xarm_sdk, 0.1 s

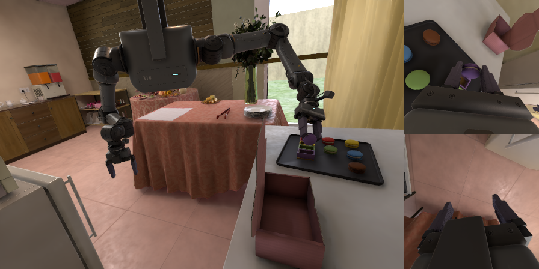R 196 -253 728, 0 0 -100, 0 -100 0, 94. L 431 510 896, 73 -40 -56, -19 -90 39, 43. Base. Camera 994 71 1184, -93 8 -37, 13 99 -11
right.set_servo_cartesian([196.5, -253.4, 728.3, 180.0, 0.0, 0.0])
right.set_gripper_position(850)
left.set_servo_cartesian([430.8, 509.8, 896.3, 145.0, -47.3, 15.1])
left.set_gripper_position(392)
base.move(0.0, 0.0, 0.0)

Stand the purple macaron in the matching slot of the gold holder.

right.set_servo_cartesian([196.7, -253.4, 728.3, 180.0, 0.0, 0.0])
left.set_servo_cartesian([426.8, 509.1, 893.0, 151.0, -52.3, 4.5])
left.set_gripper_position(389)
base.move(-0.1, 0.1, 0.0)
